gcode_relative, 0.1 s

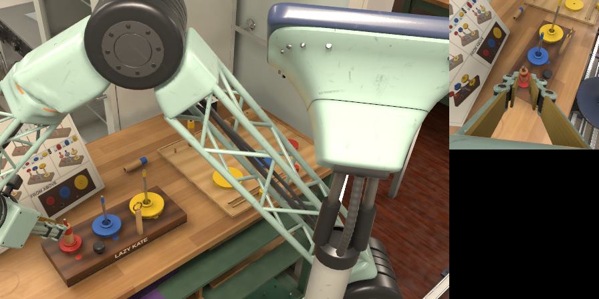R 599 396 155, 31 -53 -79, -92 -39 -10, 24. Base. Camera -236 603 1012, 59 -52 -62, -64 -77 4

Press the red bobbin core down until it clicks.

G91 G1 X2.2 Y-3.2 Z1.2 A3.8 B1.0 C-1.6 S23.5
